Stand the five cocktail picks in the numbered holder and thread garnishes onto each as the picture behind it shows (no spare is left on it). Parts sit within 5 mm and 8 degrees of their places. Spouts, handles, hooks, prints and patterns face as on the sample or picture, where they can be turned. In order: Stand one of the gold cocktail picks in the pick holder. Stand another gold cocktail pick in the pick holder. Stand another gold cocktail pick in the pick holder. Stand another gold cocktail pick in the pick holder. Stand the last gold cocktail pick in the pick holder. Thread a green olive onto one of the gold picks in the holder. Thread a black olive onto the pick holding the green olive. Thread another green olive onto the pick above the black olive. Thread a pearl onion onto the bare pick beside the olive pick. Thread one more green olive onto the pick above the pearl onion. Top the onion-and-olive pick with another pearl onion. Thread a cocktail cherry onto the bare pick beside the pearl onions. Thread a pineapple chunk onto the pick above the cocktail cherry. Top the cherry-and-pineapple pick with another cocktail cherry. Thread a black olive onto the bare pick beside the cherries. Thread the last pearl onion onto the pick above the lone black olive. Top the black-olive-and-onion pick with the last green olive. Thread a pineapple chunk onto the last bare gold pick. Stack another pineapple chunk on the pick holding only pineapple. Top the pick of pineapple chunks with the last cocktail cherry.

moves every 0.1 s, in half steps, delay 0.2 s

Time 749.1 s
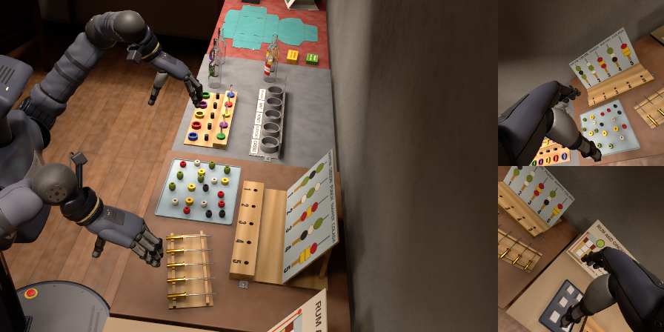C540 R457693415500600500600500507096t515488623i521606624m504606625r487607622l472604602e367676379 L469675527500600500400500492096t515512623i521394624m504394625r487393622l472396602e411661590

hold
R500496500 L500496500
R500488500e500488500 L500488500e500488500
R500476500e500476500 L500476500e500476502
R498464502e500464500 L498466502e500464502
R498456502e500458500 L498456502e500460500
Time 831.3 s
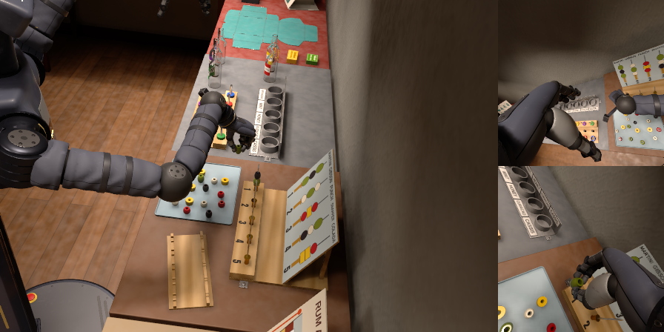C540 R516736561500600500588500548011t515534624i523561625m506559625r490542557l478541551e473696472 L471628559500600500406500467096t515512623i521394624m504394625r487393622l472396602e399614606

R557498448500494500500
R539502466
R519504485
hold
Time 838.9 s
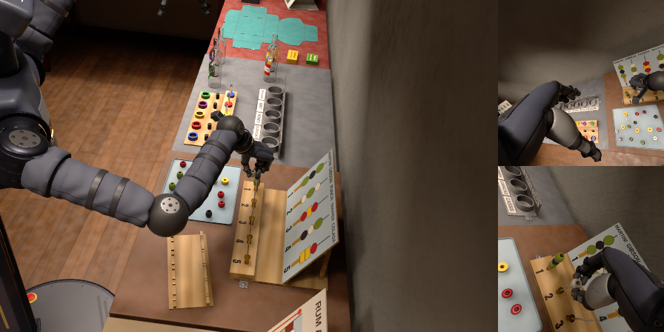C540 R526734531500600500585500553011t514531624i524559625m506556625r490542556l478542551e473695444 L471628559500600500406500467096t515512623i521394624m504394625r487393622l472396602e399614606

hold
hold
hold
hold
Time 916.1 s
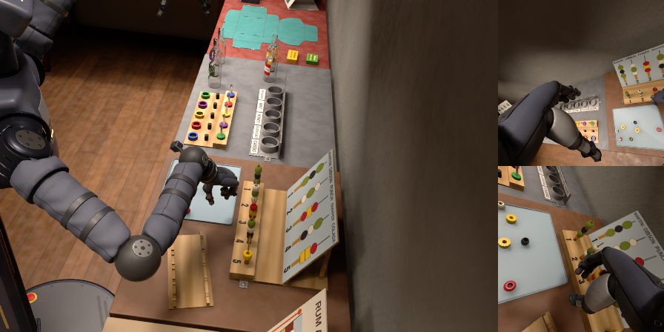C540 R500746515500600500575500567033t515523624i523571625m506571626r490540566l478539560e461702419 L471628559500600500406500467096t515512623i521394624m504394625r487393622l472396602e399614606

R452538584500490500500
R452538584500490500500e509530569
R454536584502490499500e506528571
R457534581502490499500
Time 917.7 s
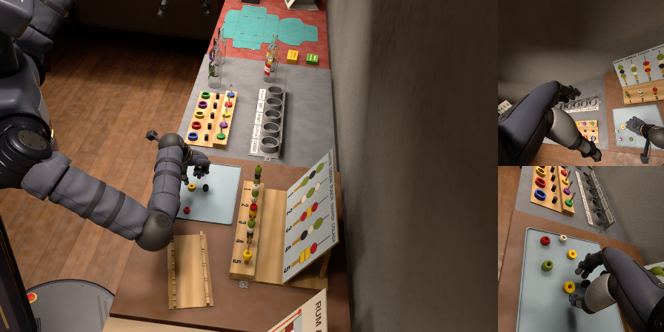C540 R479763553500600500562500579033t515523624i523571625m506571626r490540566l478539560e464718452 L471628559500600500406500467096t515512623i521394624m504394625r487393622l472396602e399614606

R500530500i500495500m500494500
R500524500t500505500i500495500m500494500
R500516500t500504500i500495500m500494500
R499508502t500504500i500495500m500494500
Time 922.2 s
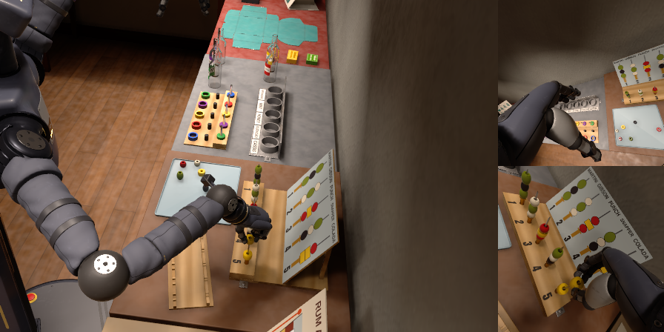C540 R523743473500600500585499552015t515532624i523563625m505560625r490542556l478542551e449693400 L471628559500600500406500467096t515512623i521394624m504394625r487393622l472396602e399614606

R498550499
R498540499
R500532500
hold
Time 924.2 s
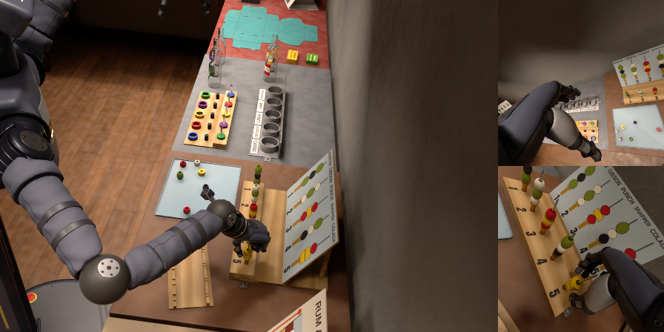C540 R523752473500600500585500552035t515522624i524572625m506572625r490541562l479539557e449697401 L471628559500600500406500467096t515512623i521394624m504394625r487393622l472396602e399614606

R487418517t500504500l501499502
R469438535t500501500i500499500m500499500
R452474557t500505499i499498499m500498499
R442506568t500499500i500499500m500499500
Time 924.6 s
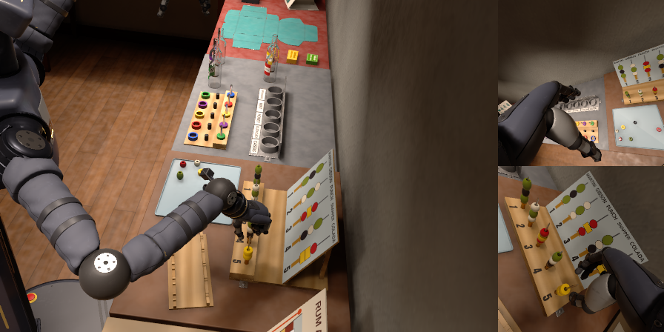C540 R521736475500600500585500552031t515524624i524571625m506570625r490540566l479539560e450691400 L471628559500600500406500467096t515512623i521394624m504394625r487393622l472396602e399614606

R437530573t500504500i500498500m500498500
R437538573t501508499i500496500m500496500r500500497l500500498
R437542571t500498500i500500501m500501500r500500501l500501500
R440544570r500500501l500500501
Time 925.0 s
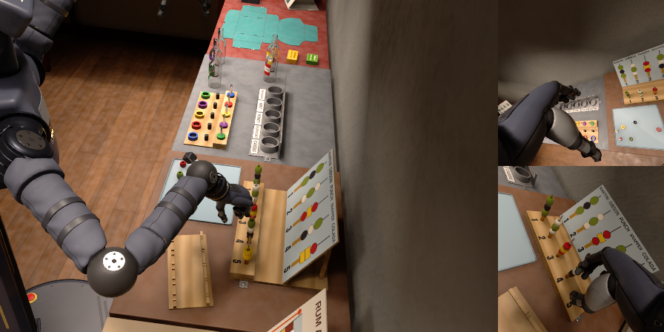C540 R509738490500600500585500552027t515526624i524569625m506569625r490540566l479539559e452694403 L471628559500600500406500467096t515512623i521394624m504394625r487393622l472396602e399614606

R440546570t499494501i500503500l500500501e518538543
R440546570
R440546570
R440548570
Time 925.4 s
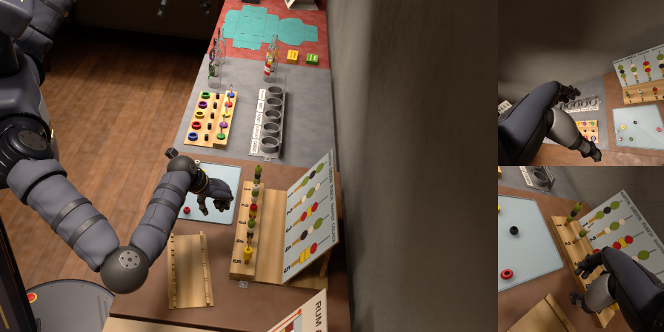C540 R496747504500600500585500552030t515524624i524569625m506570625r490540566l479539560e456702411 L471628559500600500406500467096t515512623i521394624m504394625r487393622l472396602e399614606

R441546566
R444542563
R455534551
R468526538e501522538
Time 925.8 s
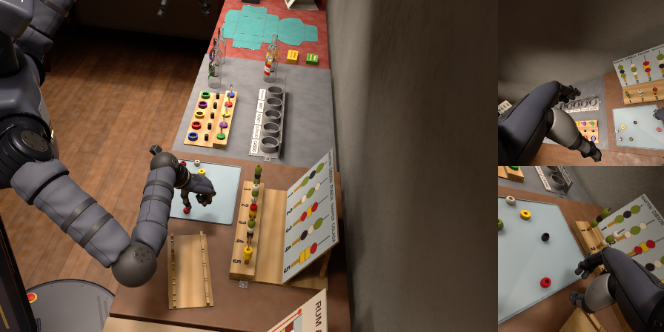C540 R484757519500600500585500552031t515524624i524570625m506570625r490540566l479539560e458712423 L471628559500600500406500467096t515512623i521394624m504394625r487393622l472396602e399614606

R482514520
R494506507
hold
hold
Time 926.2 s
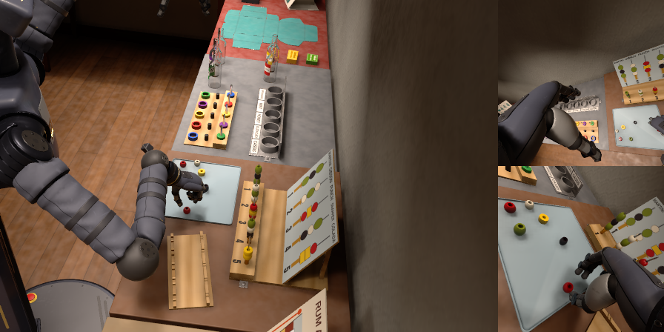C540 R478762526500600500585500552031t515524624i524570625m506570625r490540566l479539560e458718431 L471628559500600500406500467096t515512623i521394624m504394625r487393622l472396602e399614606

R500514500
R498528499t500505500i500497500m500497500
R498534499t500506500i500496500m500496500
R500530500
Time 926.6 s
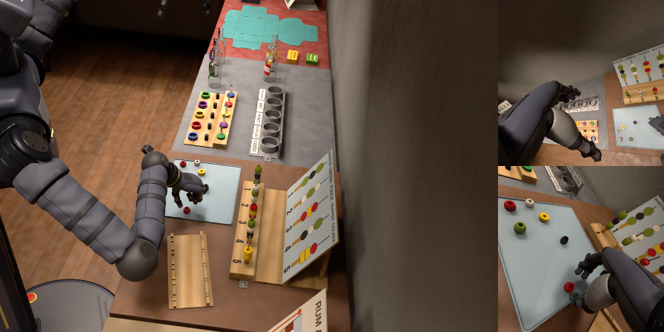C540 R478764526500600500585500552031t515524624i524570625m506570625r490540566l479539560e458719431 L471628559500600500406500467096t515512623i521394624m504394625r487393622l472396602e399614606

R500524500t500505500i500496500m500496500
R500518500t500504500i500496500m500496500
R501510498t500504500i500496500m500496500
Rt500504500i500496500m500496500
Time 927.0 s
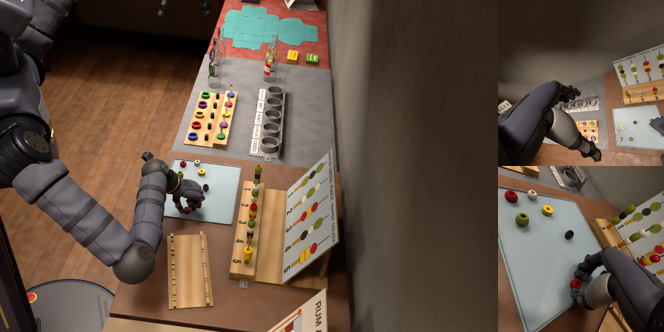C540 R478770526500600500585500552019t515531624i524565625m506565625r490540566l479539560e456721431 L471628559500600500406500467096t515512623i521394624m504394625r487393622l472396602e399614606

Rt500504499i500499500m500499500
Rt501512496i499496498m500496498r500501498l500500498
Rt502519492i499492497m499492496r500500497l501500497
Rt502520492i498491497m499491496
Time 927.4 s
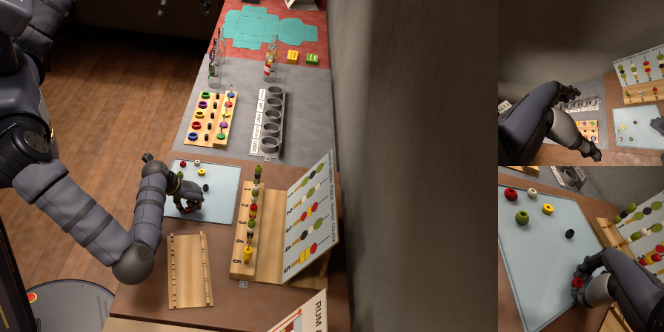C540 R478771526500600500585500552016t515532625i524563625m506563625r490540566l479539560e456721431 L471628559500600500406500467096t515512623i521394624m504394625r487393622l472396602e399614606

R500496500i499490497m499490496r500500497l501501497
R500478500t501517494i498490497r500500497
R502454499t501511497i499493498m500493498l500500498
R512432489r500500497l500500498
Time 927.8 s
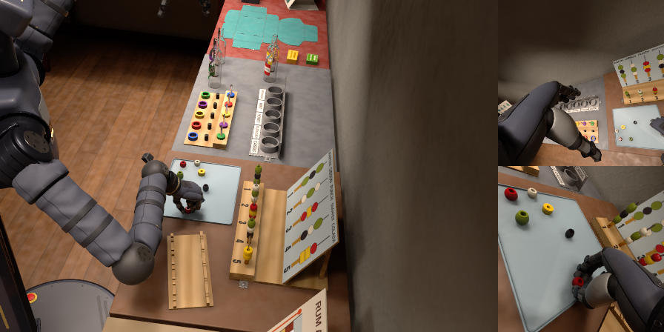C540 R478770525500600500585500552012t515536623i524563625m506563625r490540562l479540556e456721431 L471628559500600500406500467096t515512623i521394624m504394625r487393622l472396602e399614606

R523422473l500500498e521454477
R538428455r500501497l500501498
R553440441t501514495m500493497l500501498
R560450432t501513496m500494497r500501498
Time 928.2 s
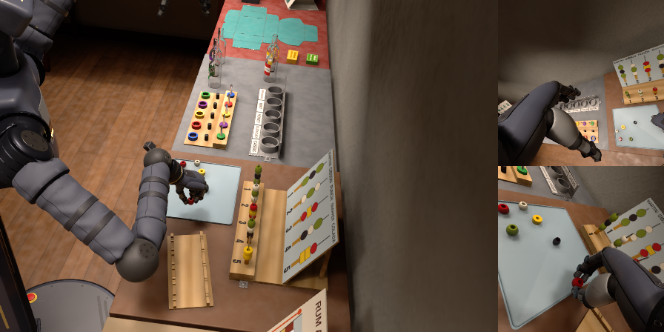C540 R481756522500600500585500552013t515534624i523562625m506562625r490540559l479540553e459716429 L471628560500600500406500467096t515512623i521394624m504394625r487393622l472396602e399614606

R561454428l500501499
R561456428t501512496r499501499l500501499
R560454430
R562454433
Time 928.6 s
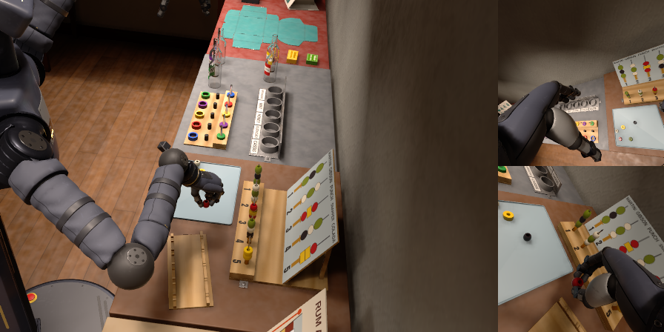C540 R494745507500600500585500552013t515534624i523562625m506562625r491541557l478541552e458705416 L471628559500600500406500467096t515512623i521394624m504394625r487393622l472396602e399614606

R562458431r500501499
R563464427
R564474425
R563486427t501513495m500493497e483472472
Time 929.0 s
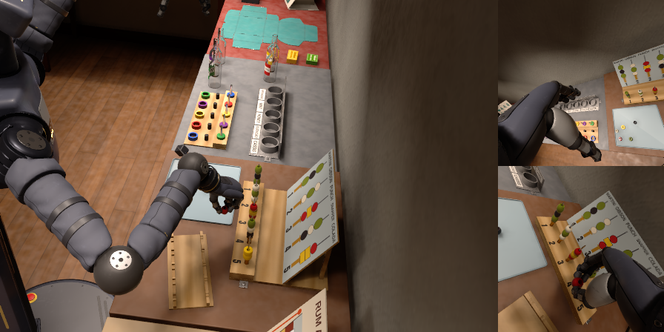C540 R507736493500600500585500552013t515534624i523562625m506562625r490542556l478542551e454696407 L471628559500600500406500467096t515512623i521394624m504394625r487393622l472396602e399614606

R558494430t501516495i499493498m500492497
R546502443t501518494i499491498m500491497
R533504460t502518493i499491497m500491496
R518504480t502519493i498490497m499489496
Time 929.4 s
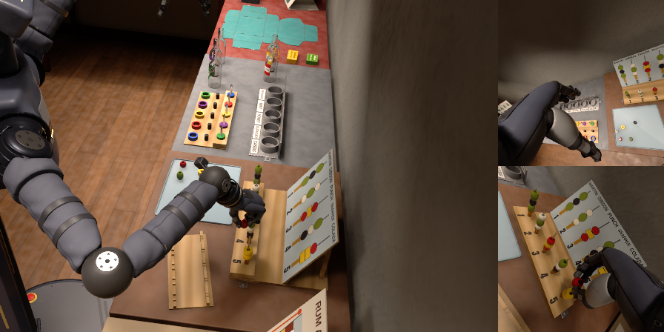C540 R520733477500600500585500552012t515535624i524562625m506562625r490543556l478542551e451691401 L471628559500600500406500467096t515512623i521394624m504394625r487393622l472396602e399614606

Rt502515495i498492497m499491496
R499500502
hold
hold
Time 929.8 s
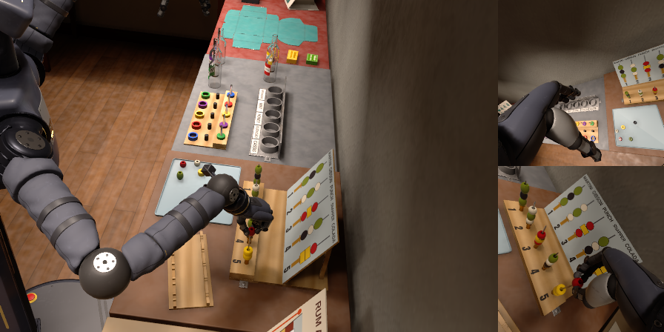C540 R523734473500600500585500552012t514535624i523562625m506562625r490543556l478542551e450690400 L471628559500600500406500467096t515512623i521394624m504394625r487393622l472396602e399614606

hold
R500508500
R498518501
R498524501
R499528502
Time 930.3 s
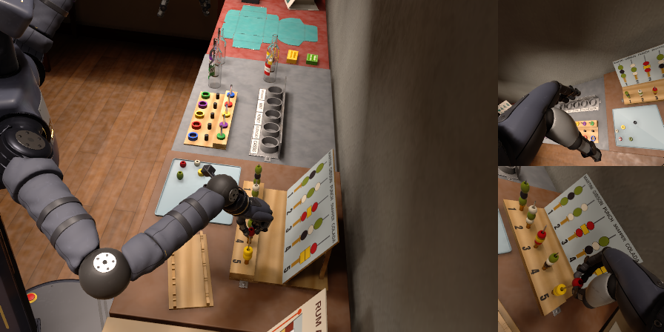C540 R523735473500600500585500552012t514535624i523561625m506562625r490543556l478542551e450690400 L471628559500600500406500467096t515512623i521394624m504394625r487393622l472396602e399614606

R500536500
R500546500t503517494m500491496
R500552500t503519493i499491497m500490496
R500550500
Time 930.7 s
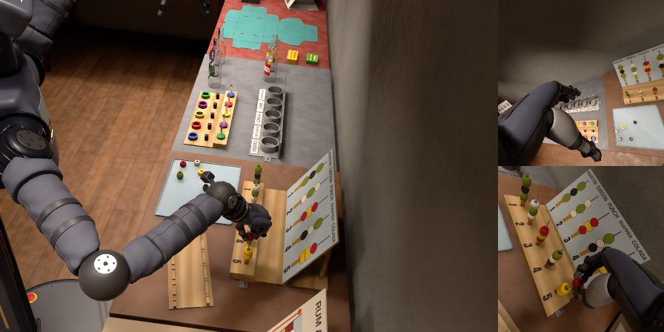C540 R523740474500600500585499552012t514535624i523561625m506562625r490543556l478542551e450692400 L471628559500600500406500467096t515512623i521394624m504394625r487393622l472396602e399614606

R499542498
R499532498
hold
R498510499
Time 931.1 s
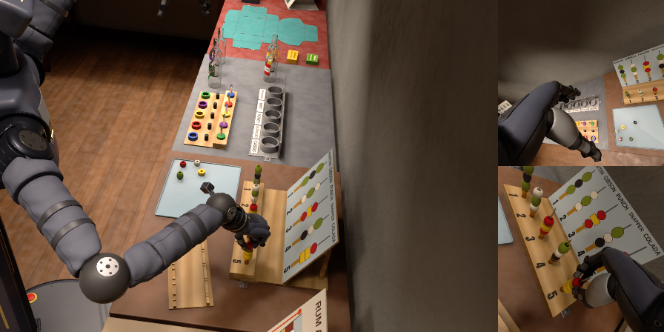C540 R523749474500600500585500552012t515535624i524561625m506562624r490543556l478542551e449695401 L471628559500600500406500467096t515512623i521394624m504394625r487393622l472396602e399614606

hold
R500510500
Rt502514495i499493498m500493497
R500508500t501505498i499498499m500497499
R498504499t500499500i500501500m500501500
Rt500498500i500502500m500502500
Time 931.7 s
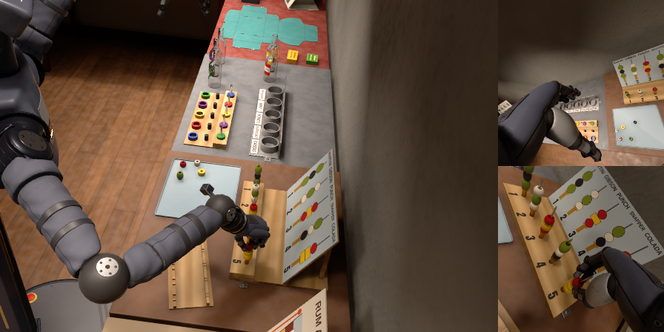C540 R523750474501600501585499552012t515535624i524561625m506562624r490543556l478542551e449696401 L471628559500600500406500467096t515512623i521394624m504394625r487393622l472396602e399614606

Rt500498500i500504500m500503500
Rt500497500i500504500m500504500
Rt500491500i500508500m500508500r500500503l500498504
Rt501491500i500505500r500499504l500499503
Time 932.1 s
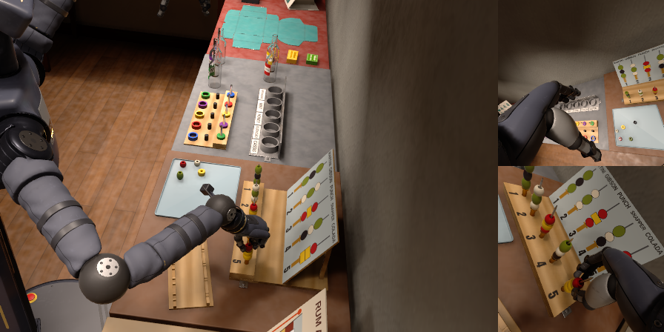C540 R523750474500600500585500552017t514532624i524563625m506564625r490543556l478542551e449696401 L471628559500600500406500467096t515512623i521394624m504394625r487393622l472396602e399614606

R500488500t501494501i500504501m500503501r500498507l501498506
R500464500r500499504l501500503
R500436500r500500504l500500503
R494414498r500500502l500500502
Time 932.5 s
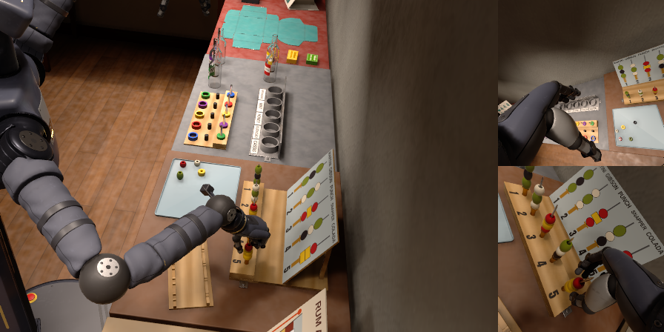C540 R523750474500600500585500552033t515523624i524570625m506572625r490541560l478540555e449696401 L471628559500600500406500467096t515512623i521394624m504394625r487393622l472396602e399614606

R474412496t500494500i500506500m500507500r500500502
R438436490t500485500i500514500m500515500r500500502
R408460485r500500502l500500501
R395468481r500499501
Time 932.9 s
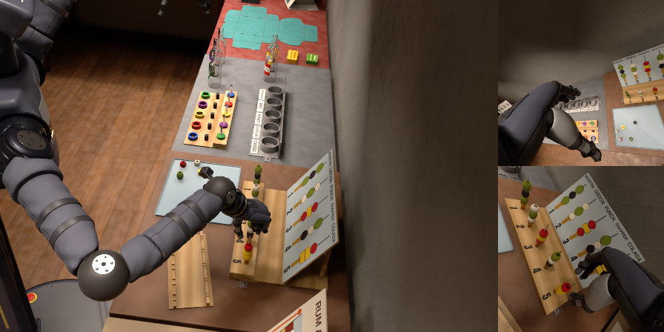C540 R521734473500600500585500552035t515522625i524572626m506572626r490541564l478540558e449690399 L471628559500600500406500467096t515512623i521394624m504394625r487393622l472396602e399614606

R394468483
R400466485l501499501
R414468489
R434474491
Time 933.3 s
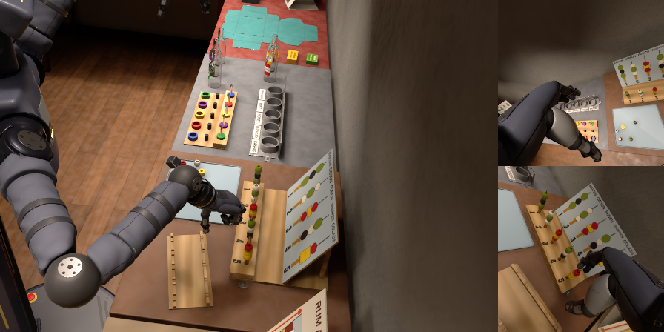C540 R500726470501600500585499552062t515508625i524585626m506585625r490540566l478540559e437682388 L471628559500600500405500467096t515512623i521394624m504394625r487393622l472396602e399614606

R456482493
R480492496
hold
hold
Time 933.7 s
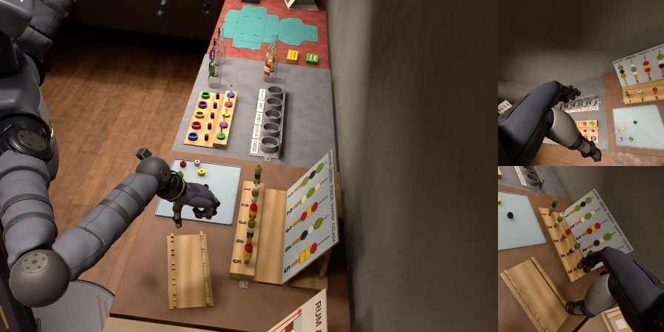C540 R486720468501600500585499552062t515508625i524585626m506585625r490540566l479539560e428674383 L471628559500600500406500467096t515512623i521394624m504394625r487393622l472396602e399614606

hold
hold
hold
hold
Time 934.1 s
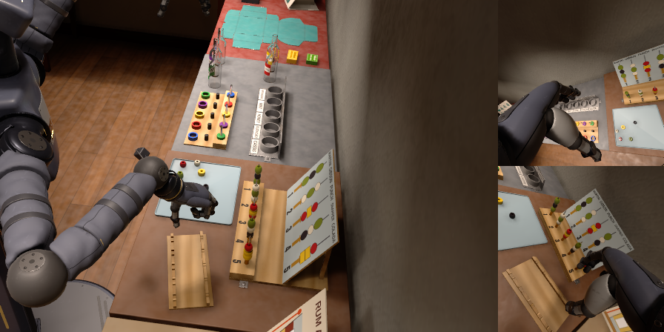C540 R485720468500600500585500552062t515508625i524585626m506585625r490540566l479539560e427674383 L471628559500600500406500467096t515512623i521394624m504394625r487393622l472396602e399614606

hold
hold
hold
hold
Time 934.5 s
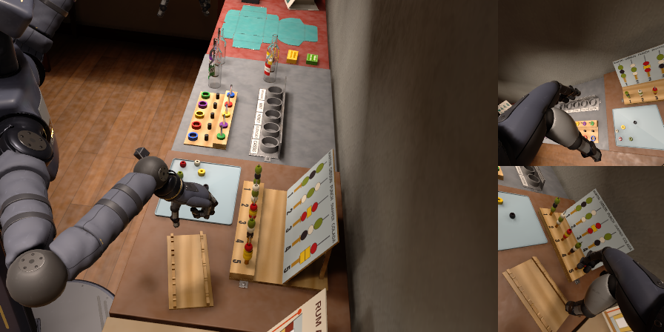C540 R485720468500600500585500552062t515508625i524585626m506585625r490540566l479539560e427674383 L471628559500600500406500467096t515512623i521394624m504394625r487393622l472396602e399614606

hold
hold
hold
hold
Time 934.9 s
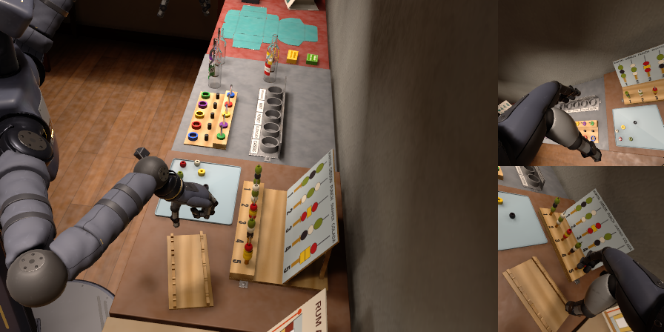C540 R485720468500600500585500552062t515508625i524585626m506585625r490540566l479539560e427674383 L471628559500600500406500467096t515512623i521394624m504394625r487393622l472396602e399614606

done
